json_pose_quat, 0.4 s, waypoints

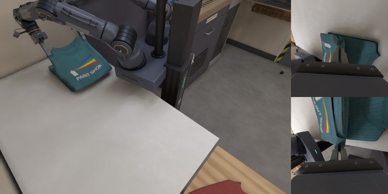R 468 124 176, -51 11 -85, 83 -18 -52, 7. L 516 360 176, -51 11 -85, 83 -18 -53, 6. Base. Camera -413 790 756, 34 -57 -75, -85 -52 0
{"right": {"position": [0.468, 0.124, 0.176], "rotation": [0.212, -0.748, -0.605, 0.172], "gripper": 0.007}, "left": {"position": [0.516, 0.360, 0.176], "rotation": [0.213, -0.748, -0.604, 0.172], "gripper": 0.006}, "base": [0.000, 0.000, 0.000]}

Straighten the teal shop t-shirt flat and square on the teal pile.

{"right": {"position": [0.517, 0.114, 0.108], "rotation": [0.185, -0.754, -0.611, 0.151]}, "left": {"position": [0.565, 0.350, 0.107], "rotation": [0.185, -0.756, -0.609, 0.153], "gripper": 0.005}}
